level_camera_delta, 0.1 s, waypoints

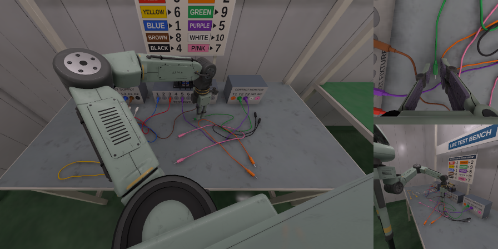R 67 489 455, 0 100 -1, 37 -1 -93, 20. Base. Head -18 52. Camera 528, 0 79 62, 100 0 0

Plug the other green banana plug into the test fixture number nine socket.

R499515499500499500501 B500500500 E501500
